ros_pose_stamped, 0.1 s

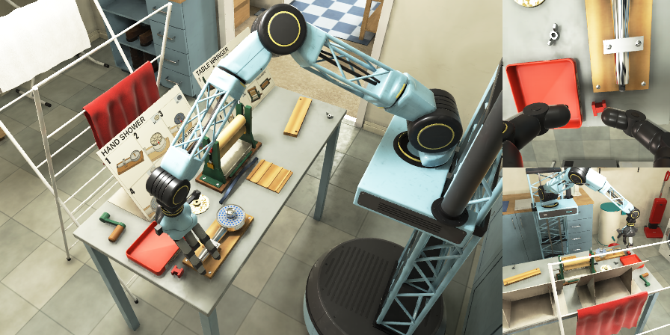R 595 515 118, 9 -6 -99, -98 17 -10, 35, tips 0 -31 158, 30 125 156, 0 28 160, -30 125 157. Camera 64 1009 1160, 34 -60 -73, -87 -49 0
pose: {position: {x: 0.5951, y: 0.5154, z: 0.1175}, orientation: {x: -0.642, y: 0.765, z: -0.052, w: 0.014}}
gripper: {position: 0.0354}
thumb: {thumb_x: 0.0000, thumb_y: -0.0307, thumb_z: 0.1584}
index: {index_x: 0.0303, index_y: 0.1250, index_z: 0.1565}
middle: {middle_x: 0.0000, middle_y: 0.0280, middle_z: 0.1603}
ring: {ring_x: -0.0303, ring_y: 0.1247, ring_z: 0.1568}

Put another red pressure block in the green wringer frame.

pose: {position: {x: 0.5843, y: 0.5522, z: 0.0927}, orientation: {x: -0.695, y: 0.717, z: -0.055, w: 0.016}}
gripper: {position: 0.0355}
thumb: {thumb_x: 0.0000, thumb_y: -0.0306, thumb_z: 0.1585}
index: {index_x: 0.0303, index_y: 0.1251, index_z: 0.1564}
middle: {middle_x: 0.0000, middle_y: 0.0276, middle_z: 0.1604}
ring: {ring_x: -0.0303, ring_y: 0.1252, ring_z: 0.1565}
